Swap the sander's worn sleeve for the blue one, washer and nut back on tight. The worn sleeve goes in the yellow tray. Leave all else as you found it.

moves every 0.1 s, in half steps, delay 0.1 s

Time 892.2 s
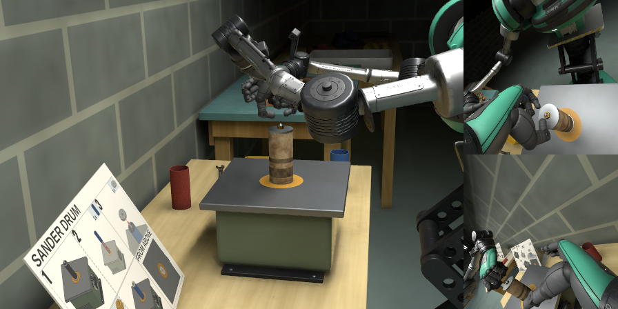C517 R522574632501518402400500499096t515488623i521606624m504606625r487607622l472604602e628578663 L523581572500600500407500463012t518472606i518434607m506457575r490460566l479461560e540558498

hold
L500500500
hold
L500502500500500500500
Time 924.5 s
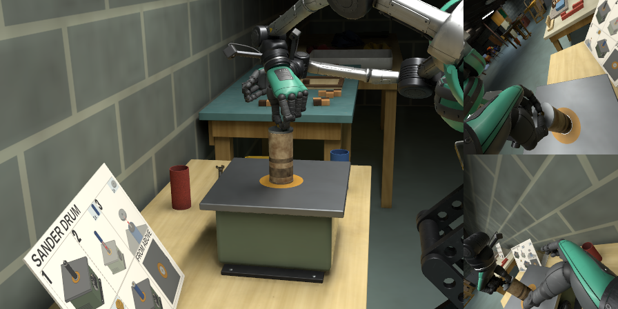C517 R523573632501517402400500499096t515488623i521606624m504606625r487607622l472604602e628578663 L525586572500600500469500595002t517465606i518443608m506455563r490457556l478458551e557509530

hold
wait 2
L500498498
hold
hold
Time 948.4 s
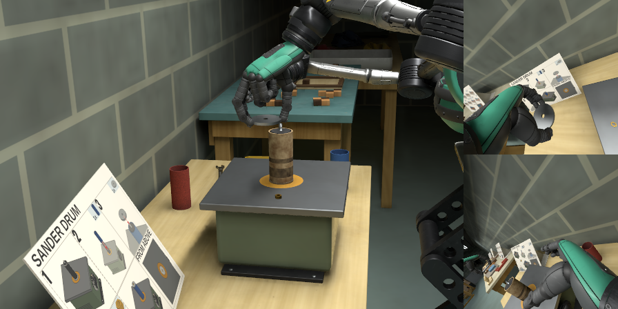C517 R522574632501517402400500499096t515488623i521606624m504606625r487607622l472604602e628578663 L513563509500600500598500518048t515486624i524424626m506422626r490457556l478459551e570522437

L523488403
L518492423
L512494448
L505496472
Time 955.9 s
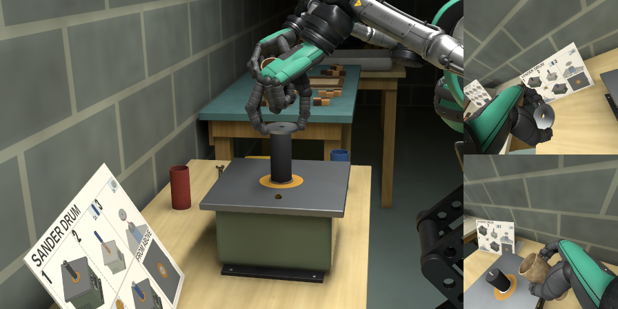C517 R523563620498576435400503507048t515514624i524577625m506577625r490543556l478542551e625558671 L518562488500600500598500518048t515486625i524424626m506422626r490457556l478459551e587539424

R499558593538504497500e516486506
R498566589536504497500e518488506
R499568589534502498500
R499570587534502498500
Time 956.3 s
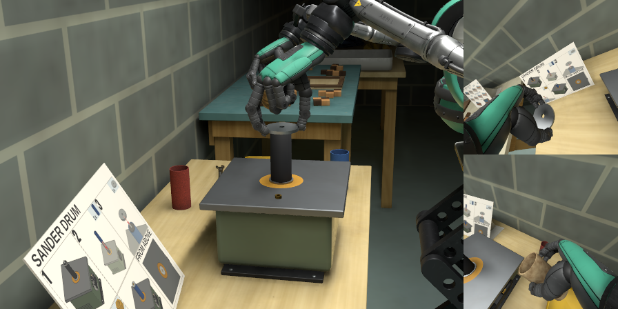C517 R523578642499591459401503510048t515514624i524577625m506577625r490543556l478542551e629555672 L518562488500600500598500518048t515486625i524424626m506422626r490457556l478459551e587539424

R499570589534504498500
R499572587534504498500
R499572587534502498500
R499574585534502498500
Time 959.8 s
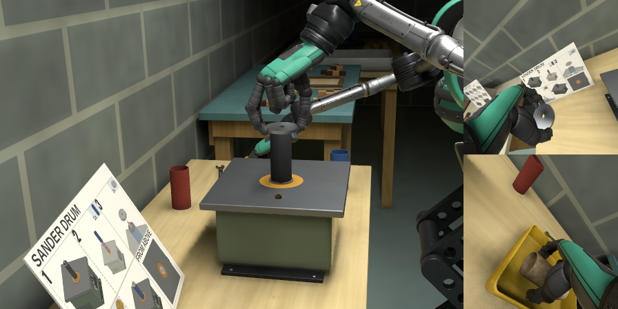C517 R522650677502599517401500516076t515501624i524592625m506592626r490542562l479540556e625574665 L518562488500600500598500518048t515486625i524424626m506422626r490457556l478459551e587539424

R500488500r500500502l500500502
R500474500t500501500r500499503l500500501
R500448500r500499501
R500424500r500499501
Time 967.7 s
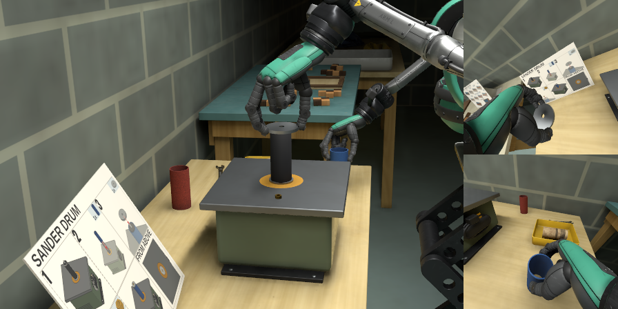C517 R574633663483587453406500534046t515516624i523577625m506578626r490540562l479539556e670540667 L518562488500600500598500518048t515486624i524424626m506422626r490457556l478459551e587539424

R492424484t500515498i500493499r500500497l500500498
R486408477
R483396473r500501498l500501498
R484392469
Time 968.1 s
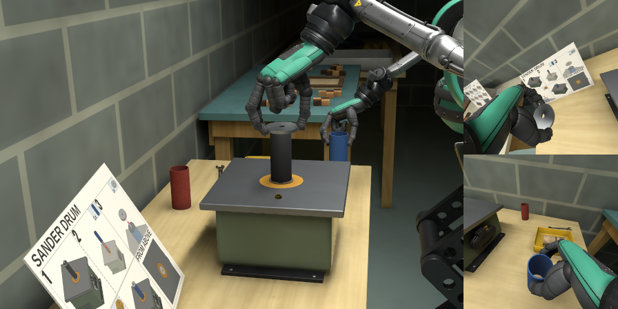C517 R572618660483587453406499534046t515516624i524576625m506577625r490540559l479539554e673532665 L518562488500600499598500518048t515486624i524424626m506422626r490457556l478459551e587539424

R481392464
R476398454r499501499l500501499e503446481
R469406444e492448485
R463414435
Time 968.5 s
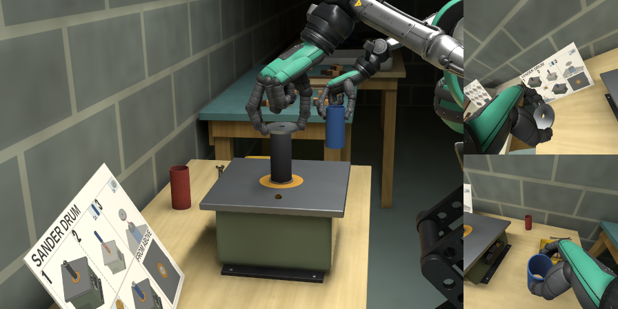C517 R568597653483587453406499534046t515516624i524576625m506577625r490541558l479541552e676521660 L518562488500600499598500518048t515486624i524424626m506422626r490457556l478459551e587539424

R457426426r500501499l500501499
R453436419
R450442414500500500500
R449444412
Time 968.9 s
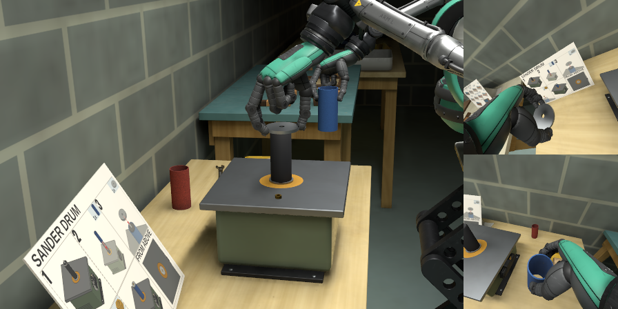C517 R560582638484587453406500533046t515516624i524576625m506577625r490542556l478542551e671511659 L518562488500600499598500518048t515486624i524424626m506422626r490457556l478459551e587539424

R449446412e434434483
R451446409e431426472
R451446409e430430466 L500498500502500500500
R450444407e435454477
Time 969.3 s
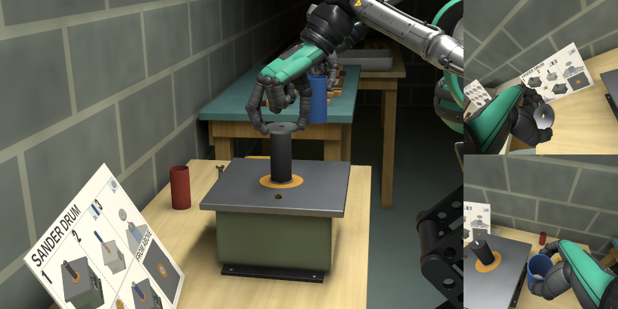C517 R551571621484587453406501533046t515516624i524576625m506577625r490542556l478542551e657498656 L518562488500600499598500518048t515486624i524424626m506422626r490457556l478459551e587539424

R449444410e434478492
R449446412e432492500
R447450412499502502500e425492496
R449458410t502515498r500501499e417492490
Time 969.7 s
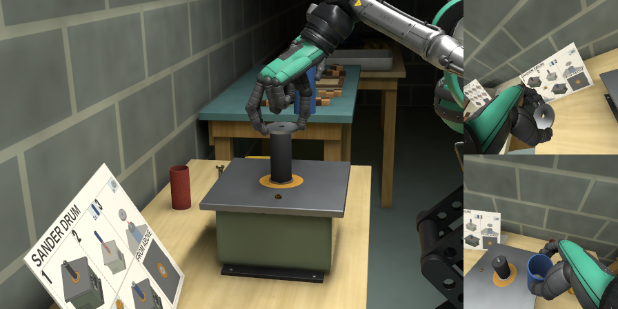C517 R541561602484587453406501533046t515516624i524576625m506577625r490542556l478542551e643491653 L518561488500600500598500518048t515486624i524424626m506422626r490457556l478459551e587539424

R451472411499500502500e414494486
R454484415e413500483
R455496420e415504480
R459502428e419510479
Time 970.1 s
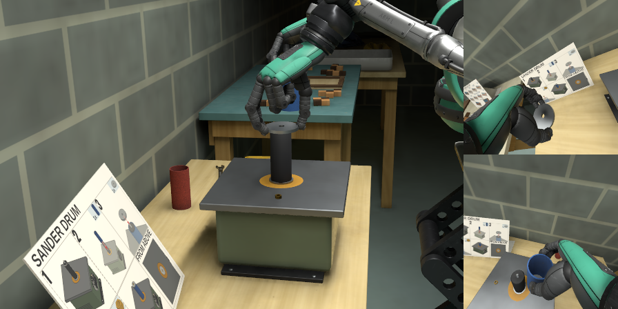C517 R531555584484587453406500533046t516515625i524576625m506577625r490543556l478542551e626490650 L518561488500600500598500518048t515486624i524424626m506422626r490457556l478459551e587539424

R470504446e437514487
R481502466e458516496
R492500485e482512500
R499498496e494504501
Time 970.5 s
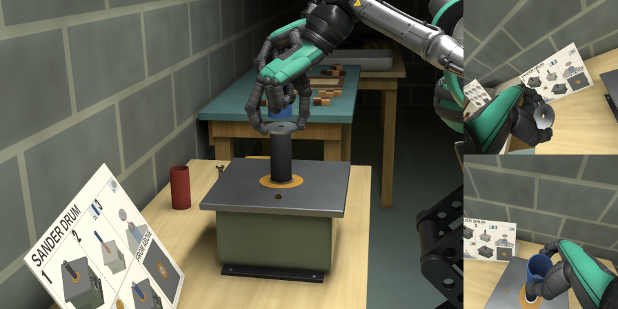C517 R524556573484587453406500533046t516515625i524576625m506577625r490543556l478542551e613492647 L518562488501600500598499518048t515486624i524424626m506422626r490457556l478459551e587539424

hold
hold
R500502500
R501508498500500502500e496506501
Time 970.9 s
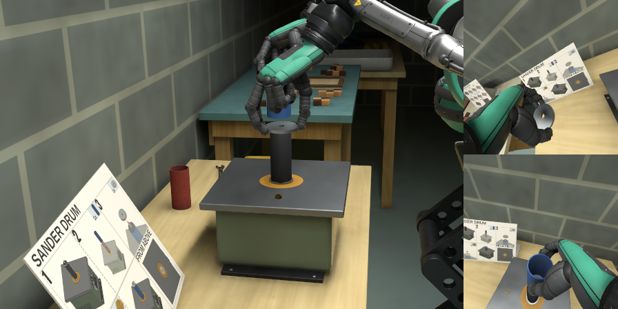C517 R524556572483587453406500533046t516515625i524576625m506577625r490543556l478542551e612492647 L518561488500600500598499518048t515486624i524424626m506422626r490457556l478459551e587539424

R505518495503500503500e488510503
R508526490503500503500e481518507
R507526488503500503500t500516498m500493499e478522510
R504528493e478526510
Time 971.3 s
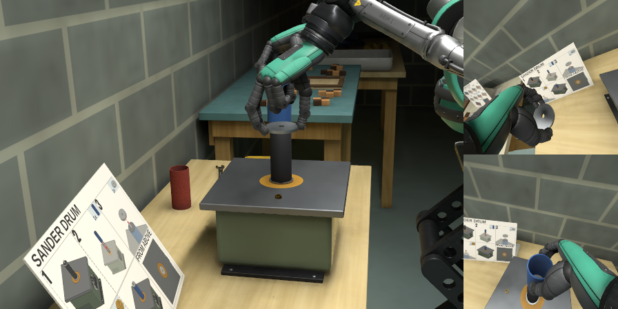C517 R525560571482587454406498533046t516515625i524576625m506577625r490543556l478542551e608496648 L518561488500600500598500518048t515486624i524424626m506422626r490457556l478459551e587539424

R501524498e484524510
R500522500e486522510
R500522500e486522510
R502526500e483530513
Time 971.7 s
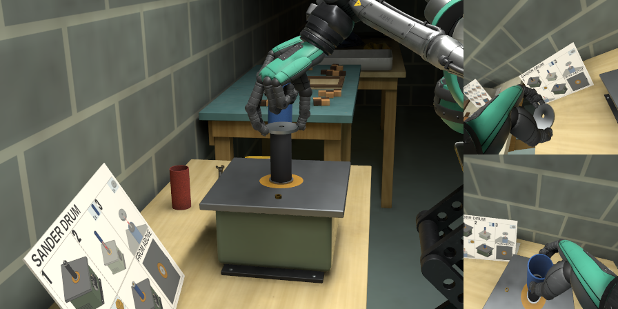C517 R525565570481587455406497533046t515516625i524576625m506578626r490543556l478542551e605500650 L518562488501600500598499518048t515486624i524424626m506422626r490457556l478459551e587539424

R502532500e480540517
R500542502e477546516 L500500500
R500552500e476540510
R500558500
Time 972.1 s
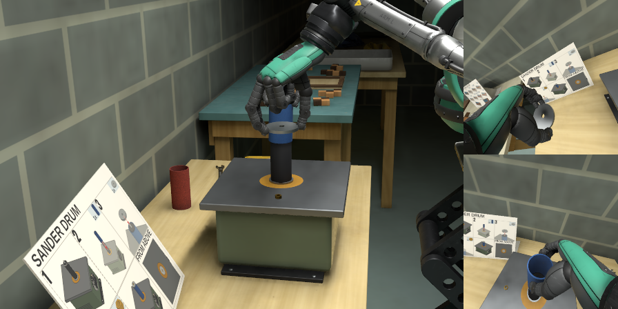C517 R525570570481587455406497533046t515516625i524576625m506578626r490543556l478542551e602506653 L518561488500600500598500518048t515486624i524424626m506422626r490457556l478459551e587539424

R500558500
R502560500
R501560498
R501548498
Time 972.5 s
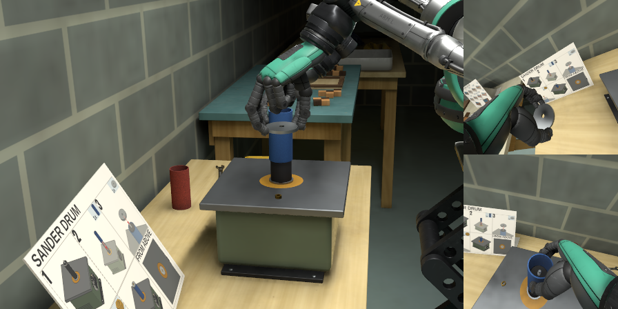C517 R525582570481587455406497533046t515516625i524577625m506578626r490543556l478542551e598512653 L518562488500600500598500518048t515486624i524424626m506422626r490457556l478459551e587539424

R501538498
R501528498
R501522498
R501514498t502514498i499492499m500491498
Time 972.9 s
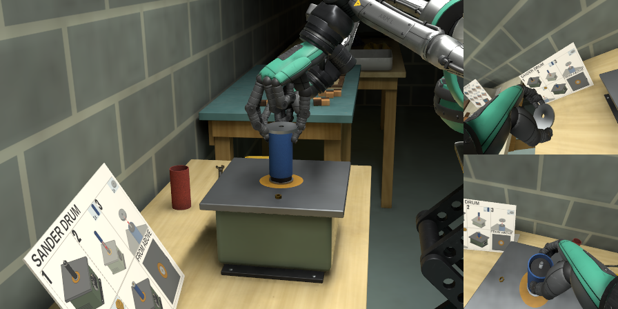C517 R525590570482587455406498533046t515517625i524577625m506578626r490543556l478542551e595516653 L518562488501600500598499518048t515486624i524424626m506422626r490457556l478459551e587539424

hold
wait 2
Rt501511498i499494499m500493498
Rt500503500i500498500m500498500
Rt500499500i500501500m500501500
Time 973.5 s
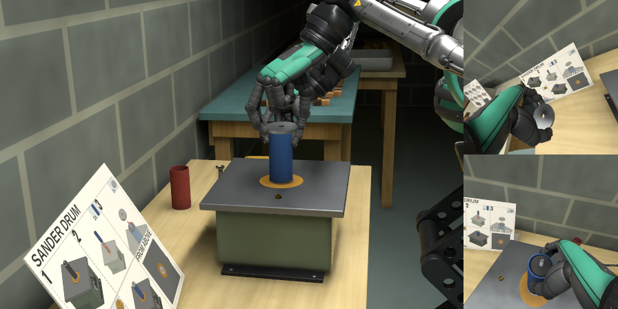C517 R525592570481587455406497534046t515517624i524577625m506579626r490543556l478542551e594517653 L518562488501600500598499518048t515486624i524424626m506422626r490457556l478459551e587539424

Rt500499500i500501500m500501500
Rt500498500i500502500m500502500
Rt500498500i500502500m500502500
Rt501494500i500505500m500505500r500499501l500499501
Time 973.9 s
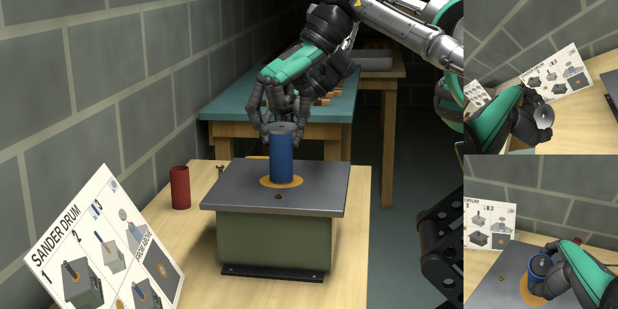C517 R525592570481587455406497533050t515515624i524579626m506581626r490543556l478542551e594517653 L518562488501600500598499518048t515486624i524424626m506422626r490457556l478459551e587539424

Rt500490500i500510500m500509499r500499502
Rt500488500i500511500m500510499r500499505l501498505
Rr500499504l501499503
Rr500499507l501498506
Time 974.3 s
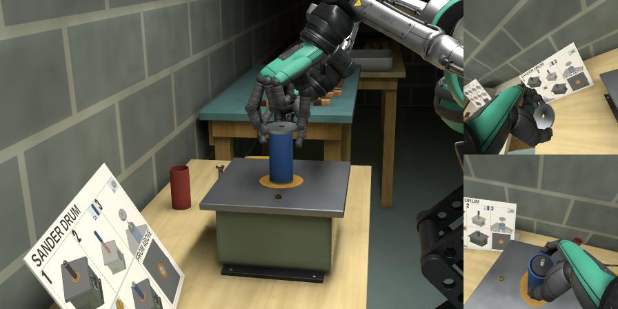C517 R525592570481587455406497533072t515504625i524590626m506591625r490541559l478540554e594517653 L518562488500600500598499518048t515486624i524424626m506422626r490457556l478459551e587539424

Rt500499500
Rr500499505l500499504
Rr500500502
hold
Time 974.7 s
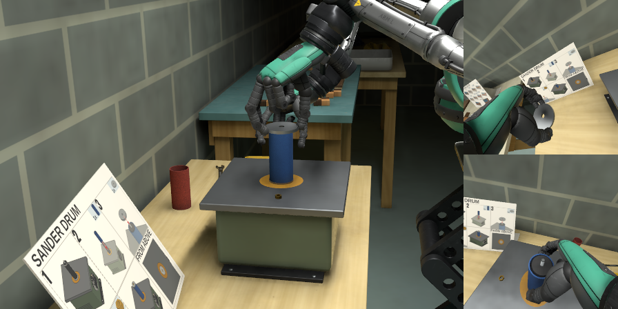C517 R525592570481587455406497533076t515501625i524592626m506592625r490540565l479539559e594517653 L518562488500600500598499518048t515486624i524424626m506422626r490457556l478459551e587539424

hold
R503488505
R505474511
R509454518
R511440526 L500498502
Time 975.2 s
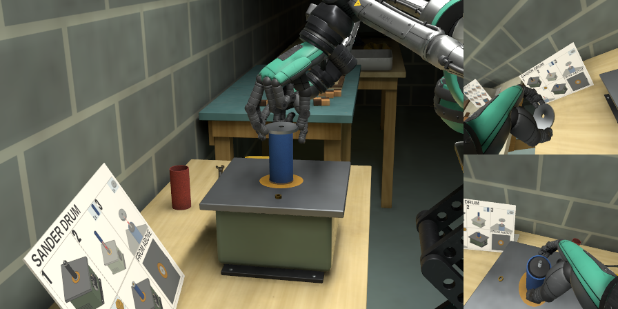C517 R526587572481587455406497534076t515501625i524592626m506592625r490540566l478539559e597515654 L518562488501600500598499518048t515486624i524424626m506422626r490457556l478459551e587539424

R515430535502498500500 L499500513
R517432543504498499500 L495502528
R523446558508496498500e573490535 L489504554
R529462573511494495500e578508540 L481508579
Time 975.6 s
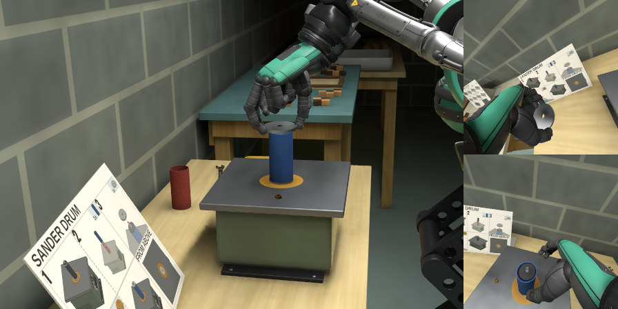C517 R529576579481588456406496533076t515501625i524592626m506592625r490540566l478539559e607510658 L517562492501600500598499518048t515486624i524424626m506422626r490457556l478459551e585537425

R533480591515492494500 L477510598
R537492600519490493500 L476512609e426416566
R540498601521490493500 L479512614500500502500e425420581
R542500601521490493500 L483510614
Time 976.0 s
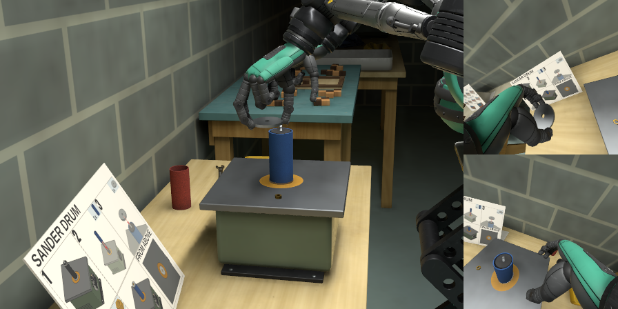C517 R536572597487593465404496527076t515501625i524592626m506592625r490540566l478539559e624514666 L512564512501600500598499518048t515486624i524424626m506422626r490457556l478459551e572523435

R542502603521488495500 L491512614
R540502603521488495500 L499512614
R540502603521490493500 L510514615e447464602
R540502603523490492500 L520514614e456468606
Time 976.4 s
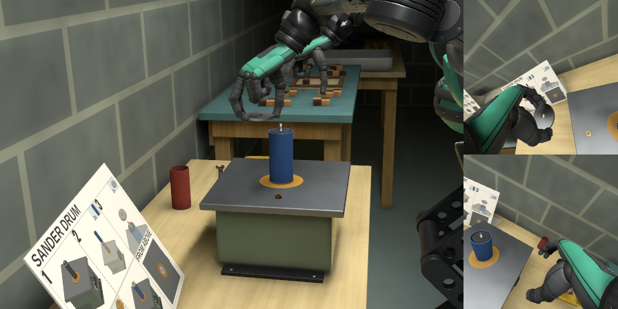C517 R545573621493598479402497518076t515501625i524592626m506592625r490540566l478539559e645532673 L511567538500600500598500518048t515486624i524424626m506422626r490457556l478459551e555510459

R541500605523490492500 L530512610e465474606
R540502603523490492500 L537512606e470484604
R536500596521490495500 L542510603e480484602
R531502585517492496500 L541514597
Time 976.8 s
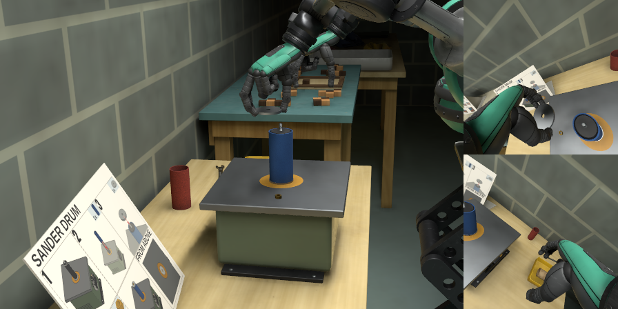C517 R552573639497600491401498512076t515501625i524592626m506592625r490540566l478539559e653545673 L517570557500600500598500518048t515486624i524424626m506422626r490457556l478459551e550506475

R524500564513494495500 L533518576
R516500541509498496500 L521526552
R506500517 L510528524
R501500506504500499500 L504526507
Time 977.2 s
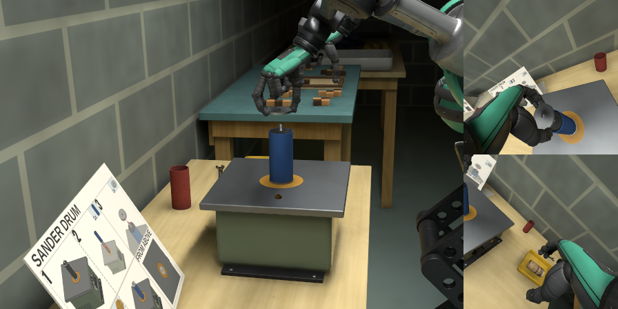C517 R557573651500600499400500508076t515501625i524592626m506592625r490540566l478539559e658555671 L524574572500600500598500518048t515486624i524424626m506422626r490457556l478459551e548506492

L501516498
hold
hold
hold
L500504500
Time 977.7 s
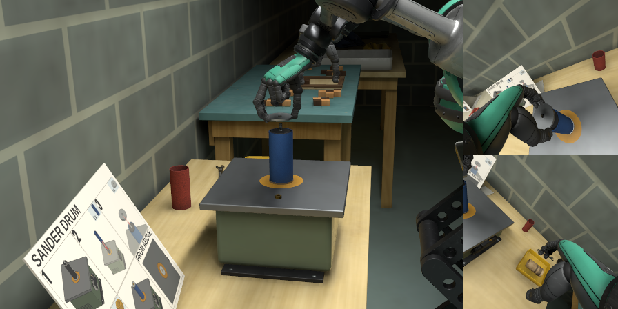C517 R557573651500600500400500508076t515501625i524592626m506592625r490540566l478539559e658555670 L524577572500600500598500518048t515486624i524424626m506422626r490457556l478459551e547508493

L500508500
L502512500
L502512500
L501512498
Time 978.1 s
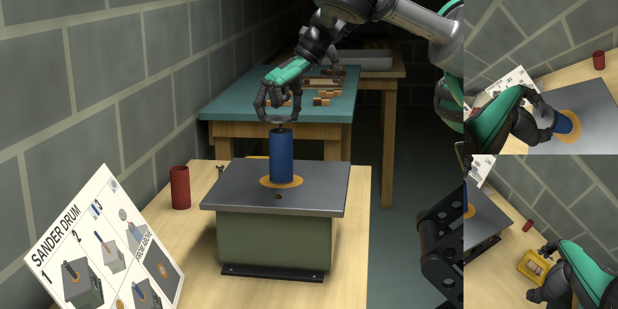C517 R557573651500600500400500508076t515501625i524592626m506592625r490540566l478539559e658555670 L524579572500600500598500518048t515486624i524424626m506422626r490457556l478459551e547509494

L501510498
hold
hold
hold
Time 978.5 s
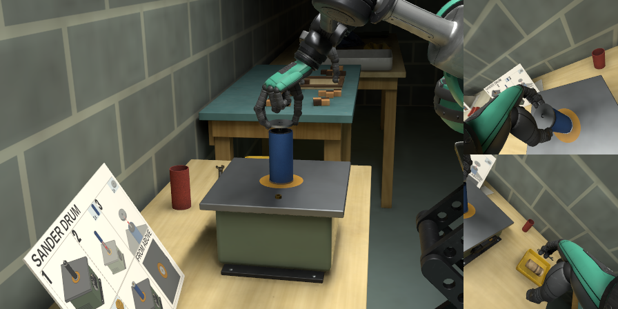C517 R557573651500600500400500508076t515501625i524592626m506592625r490540566l478539559e658555670 L524581572500600500598500518048t515486624i524424626m506422626r490457556l478459551e546509494

L500506500
L500512500
L500516500e500500508
L502514500
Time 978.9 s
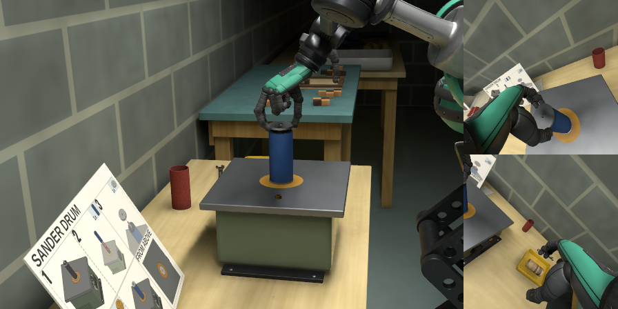C517 R557573651500600500400500508076t515501625i524592626m506592625r490540566l478539559e658555670 L524583572500600500598500518048t515486624i524424626m506422626r490457556l478459551e546510494

L502508500
L502504500
hold
L500500500
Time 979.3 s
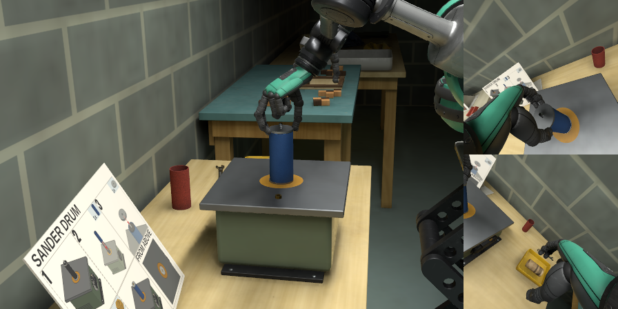C517 R557573651500600500400500508076t515501625i524592626m506592625r490540566l478539559e658555670 L524584572500600500598500518048t515486624i524424626m506422626r490457556l478459551e546510495

hold
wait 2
L502500500
hold
hold
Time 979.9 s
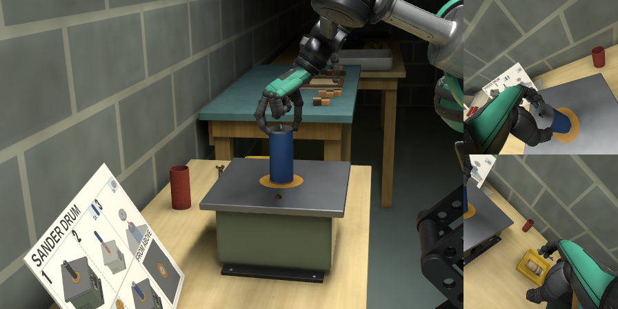C517 R557573651500600500400500508076t515501625i524592626m506592625r490540566l478539559e658555670 L524584572500600500598500518048t515486624i524424626m506422626r490457556l478459551e546510495

Lt500491499i499505499m500505499
Lt500497500i500502500m500502500
Lt500501500i500499500m500499500
Lt500501500i500499500m500499500
Lt500502500i500498500m500498500
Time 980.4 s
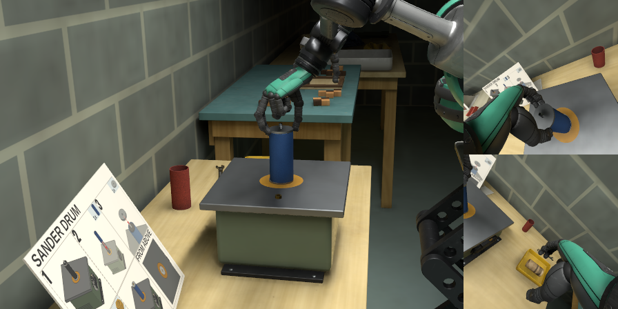C517 R557573651500600500400500508076t515501625i524592626m506592625r490540566l478539559e658555670 L524585572500600500598500518051t515487624i524422626m506421626r490457556l478459551e546510495

Lt500502500i500498500m500498500
L500500500t500505500i500493500m500494500r500501501l500501501
Lt500507500i500490500m500491500r500500503l501502503
Li500492500m500493500r500501504l501502505
Lt500503500r500502507
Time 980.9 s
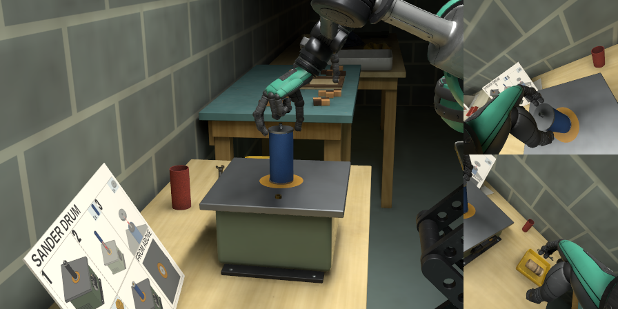C517 R557573651500600500400500508076t515501625i524592626m506592625r490540566l478539559e658555670 L524585572500600500598500518067t515494624i524412626m506412626r490458559l479460554e546510495

hold
L500490500r500500503l500500502
L500478500r500500502
L500460500r500500502l500500502
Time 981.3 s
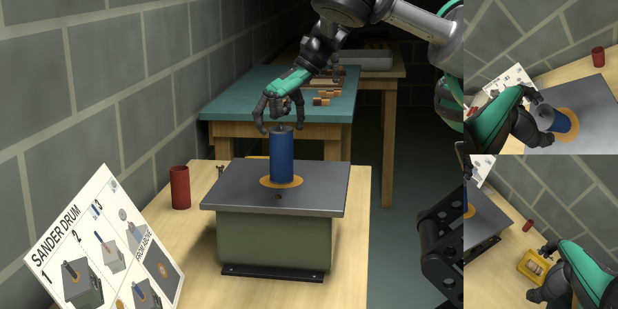C517 R557573651500600500400500508076t515501625i524592626m506592625r490540566l478539559e658555670 L524584572500600500598500518068t515495624i524412626m506412626r490459564l479461557e546510495

L500450498
L500452498l500500502
L500466500
L500482500
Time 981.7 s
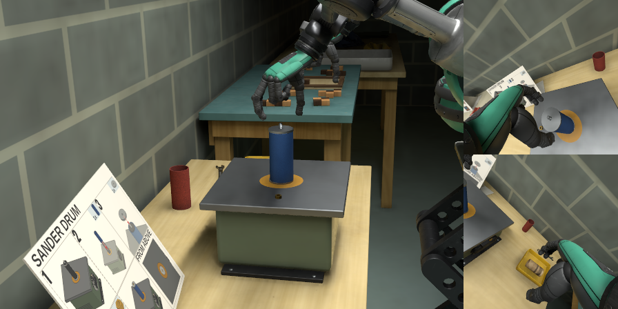C517 R557573651500600500400500508076t515501625i524592626m506592625r490540566l478539559e658555670 L524575572500600500598500518068t515495624i524412626m506412626r490459565l478461559e547507493

hold
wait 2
Lm500501499
Lt500504500i498495500m499512496
Lt500510500i495489500m498535480
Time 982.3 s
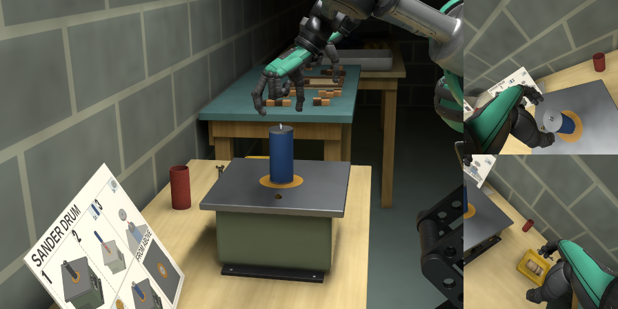C517 R557573651500600500400500508076t515501625i524592626m506592625r490540566l478539559e658555670 L524573572500600500598500518068t515495624i524411626m506412625r490459566l478461559e548506492

Lt500515499i494485499m499540462
Lt500514499i493488498m501530458
hold
Lt500503499
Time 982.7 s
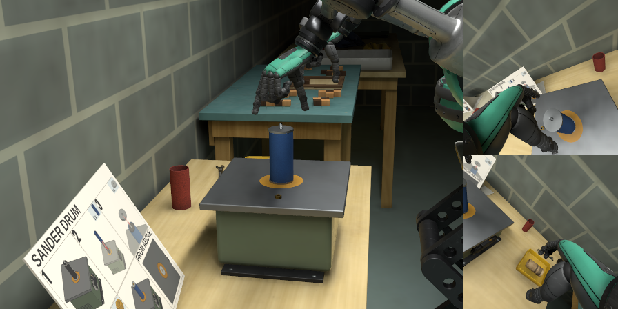C517 R557573651500600500400500508076t515501625i524592626m506592625r490540566l478539559e658555670 L524573572500600500598500518071t515511623i517395624m506455584r490459566l478461559e548506492

Lm500501494
Lm500500496
L500500494t500491502i500505502
L498504484t500485502i500511502
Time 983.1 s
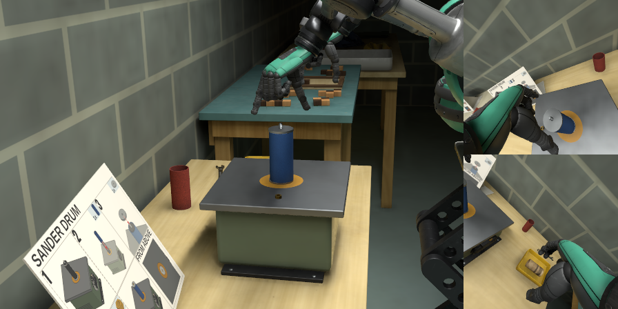C517 R557573651500600500400500508076t515501625i524592626m506592625r490540566l478539559e658555670 L524573572500600500598500518072t515512623i515394624m506456575r490459566l478461559e548506492

L494510467500502500500t500486501i500511501
L490516443i500512498e505502445
L488522420500504500500i500511492e510504425
Re504494501 L487528406500506500500t500501499i500513485
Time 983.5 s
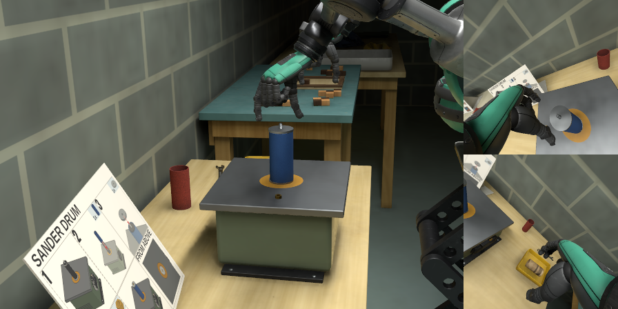C517 R557573651500600500400500508076t515501625i524592626m506592625r490540566l478539559e658555670 L522577561500600500599500517046t515495626i515412623m506456575r490459566l478461559e548507482

L487542408t500513498i501511485
L491564422500504498500i501510490
L497586447i501510496
R500500500 L502600475i501509499
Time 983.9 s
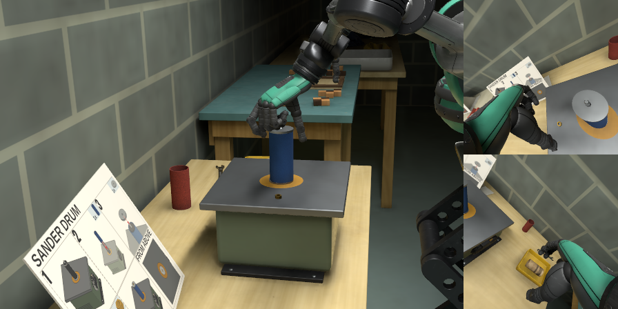C517 R557573651500600500400500508076t515501625i524592626m506592625r490540566l478539559e658554670 L520586546500600500599500514052t515507624i516425608m506456575r490459566l478461559e550512469

L504600493e478538518
L506592500t500498500i500501499e478534526
L504572501500500502500t500486502i501506497m500500498r500500499l501500499e483526521
L504550499t499498500i500502500m500500499r500500501l501500500
